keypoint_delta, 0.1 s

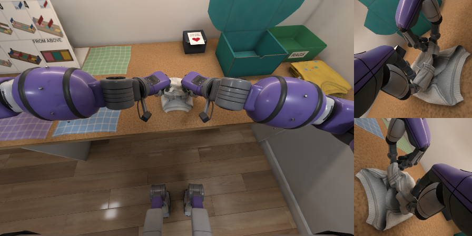R 49 380 321, 0 92 38, -69 -28 67, 0, tips 16 42 122, 21 58 125, 4 56 124, -13 53 122. L -57 380 323, 1 92 38, -70 28 -66, 0, tips 16 -44 122, 21 -57 125, 4 -53 124, -12 -52 121. Base. Head 0 62. Camera 443, 0 88 47, 100 0 0

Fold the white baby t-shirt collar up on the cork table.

R499515481499486529506486522t501507498i499492497m500499500r500500500 L501515481495489523501483528t501493497i499508497m500500500r500500500 B500500500
